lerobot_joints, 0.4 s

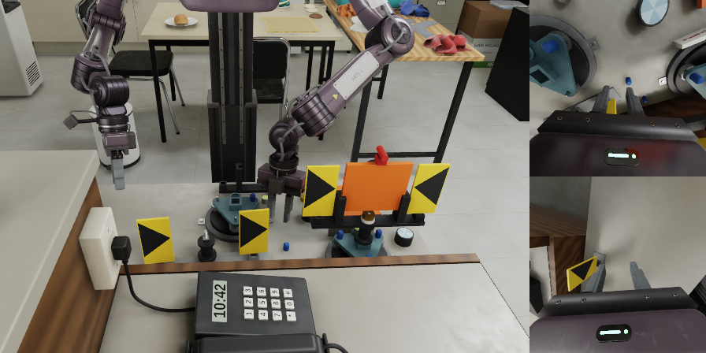R joints -25 23 4 115 -42 -61 -58, 377 -270 172, 34 0 -94, -89 -34 -32, 44. L joints 31 34 -72 86 -47 -46 83, 412 109 86, 19 -5 -98, 48 88 5, 30. Torso joints 931. Base. Camera 1193 -2 764, -81 7 -58, 7 100 3
{"right_j1.pos": -25.4, "right_j2.pos": 22.9, "right_j3.pos": 4.0, "right_j4.pos": 114.6, "right_j5.pos": -42.0, "right_j6.pos": -61.1, "right_j7.pos": -57.6, "right_grip.pos": 40, "left_j1.pos": 31.2, "left_j2.pos": 33.6, "left_j3.pos": -71.8, "left_j4.pos": 86.4, "left_j5.pos": -46.6, "left_j6.pos": -46.5, "left_j7.pos": 83.0, "left_grip.pos": 27, "t1.pos": 930.5, "forward.pos": 0.0, "left.pos": 0.0, "turn_left.pos": 0.0}

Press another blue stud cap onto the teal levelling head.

{"right_j1.pos": -25.4, "right_j2.pos": 23.0, "right_j3.pos": 4.0, "right_j4.pos": 114.6, "right_j5.pos": -42.0, "right_j6.pos": -61.1, "right_j7.pos": -57.6, "right_grip.pos": 40, "left_j1.pos": 29.0, "left_j2.pos": 33.3, "left_j3.pos": -70.0, "left_j4.pos": 80.1, "left_j5.pos": -36.4, "left_j6.pos": -42.8, "left_j7.pos": 84.4, "left_grip.pos": 27, "t1.pos": 930.5, "forward.pos": -0.1, "left.pos": 0.1, "turn_left.pos": 0.0}
